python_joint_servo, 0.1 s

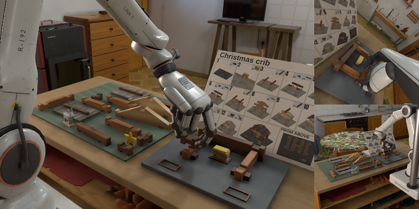R joints -7 13 117 -62 71 100, 545 -70 85, 1 2 -100, 4 -100 -2, 47, tips 21 32 177, 34 100 178, 9 101 178, -14 61 79, -31 60 72. Torso joints 474. Base. Camera -101 -455 502, 72 57 -39, 62 -78 1
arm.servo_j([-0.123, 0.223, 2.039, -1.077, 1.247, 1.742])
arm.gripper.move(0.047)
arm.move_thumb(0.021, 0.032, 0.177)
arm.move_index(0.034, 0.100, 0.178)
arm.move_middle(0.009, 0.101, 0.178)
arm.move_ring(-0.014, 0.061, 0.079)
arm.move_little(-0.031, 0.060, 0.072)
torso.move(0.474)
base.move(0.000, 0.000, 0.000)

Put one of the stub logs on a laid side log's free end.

arm.servo_j([-0.127, 0.233, 2.044, -1.090, 1.238, 1.773])
arm.gripper.move(0.033)
arm.move_thumb(0.022, 0.042, 0.175)
arm.move_index(0.033, 0.095, 0.177)
arm.move_middle(0.009, 0.097, 0.177)
arm.move_ring(-0.014, 0.062, 0.079)
arm.move_little(-0.030, 0.059, 0.073)
